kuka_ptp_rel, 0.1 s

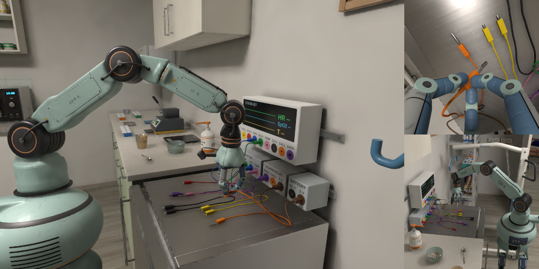R joints 116 51 72 8 63 -68, -286 -554 111, 2 3 -100, 62 -79 -1, 8, tips 0 -14 146, 6 3 143, -13 7 146. Torso joints 281. Base. Camera -951 -199 483, 90 -36 -24, -37 -93 0

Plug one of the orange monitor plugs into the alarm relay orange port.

PTP_REL {A1 -0.25, A2 -1.47, A3 2.88, A4 2.32, A5 -4.55, A6 5.66}
GRIP(0.0)
SET_thumb({thumb_x 0.0, thumb_y 1.8, thumb_z -0.9})
SET_index({index_x -1.5, index_y -1.0, index_z -1.0})
SET_middle({middle_x 1.5, middle_y -0.5, middle_z -1.0})
